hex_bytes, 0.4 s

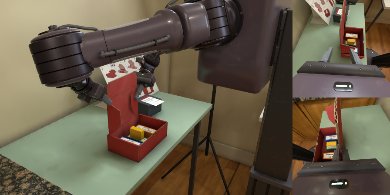R -46 453 1089, -37 64 -67, -86 3 50, 7. L -164 387 891, 31 70 65, 88 5 -48, 56. Base. Camera 632, 1 39 92, 100 -1 0

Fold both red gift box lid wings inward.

800800800800800800FF19217206CDA5E5BD9648A9800800800
